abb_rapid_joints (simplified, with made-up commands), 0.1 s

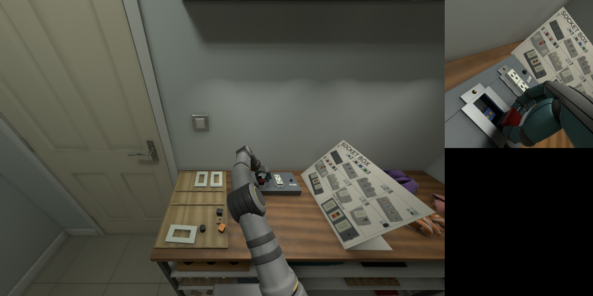R joints -29 59 -45 61 -2 71 91, 594 -58 79, -1 -3 -100, 1 -100 3, 24, tips 13 21 104, 20 58 105, 5 58 105. Torso joints 536. Base. Camera 29 159 677, 82 0 -57, 0 -100 0
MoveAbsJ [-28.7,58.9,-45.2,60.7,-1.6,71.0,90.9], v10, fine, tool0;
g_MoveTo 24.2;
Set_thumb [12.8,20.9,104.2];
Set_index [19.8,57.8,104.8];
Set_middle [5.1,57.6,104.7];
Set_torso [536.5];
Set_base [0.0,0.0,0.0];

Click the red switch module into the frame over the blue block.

MoveAbsJ [-28.3,60.2,-44.9,60.0,-1.3,71.0,91.4], v60, fine, tool0;
g_MoveTo 9.6;
Set_thumb [14.7,46.7,95.2];
Set_index [18.6,44.8,101.9];
Set_middle [5.1,43.6,99.8];
Set_base [0.0,-0.2,0.0];
